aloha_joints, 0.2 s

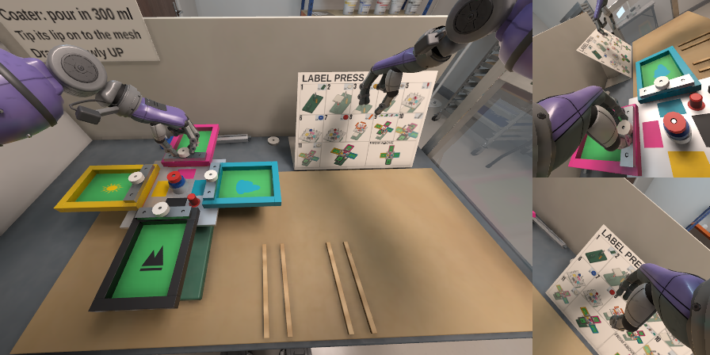R joints 142 59 -109 86 93 -55 14, 618 -304 229, 0 0 -100, 97 25 0, 39, tips 15 20 124, 24 73 125, 6 74 125, -10 40 66. L joints 121 58 -93 92 113 -58 -39, 546 201 153, -1 0 -100, -40 92 0, 24, tips 16 -26 124, 24 -65 126, 6 -65 125, -10 -40 66. Torso joints 389. Base. Head -3 50. Camera 177 -4 464, 65 -3 -76, -4 -100 0
[2.117, 1.005, -1.622, 1.603, 1.977, -1.020, -0.678, 0.25, 0.016, -0.026, 0.124, 0.024, -0.065, 0.126, 0.006, -0.065, 0.125, -0.010, -0.040, 0.066, 2.476, 1.024, -1.902, 1.506, 1.628, -0.958, 0.239, 0.41, 0.015, 0.020, 0.124, 0.024, 0.073, 0.125, 0.006, 0.074, 0.125, -0.010, 0.040, 0.066, 0.389, 0.000, 0.000, 0.000, -0.044, 0.868]

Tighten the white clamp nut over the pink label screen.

[2.111, 0.986, -1.615, 1.564, 2.021, -1.060, -0.775, 0.08, 0.017, -0.043, 0.119, 0.023, -0.056, 0.123, 0.006, -0.058, 0.122, -0.010, -0.040, 0.064, 2.475, 1.024, -1.903, 1.505, 1.628, -0.957, 0.238, 0.41, 0.015, 0.019, 0.124, 0.024, 0.073, 0.125, 0.006, 0.074, 0.125, -0.010, 0.040, 0.066, 0.389, 0.000, 0.000, 0.000, -0.045, 0.868]
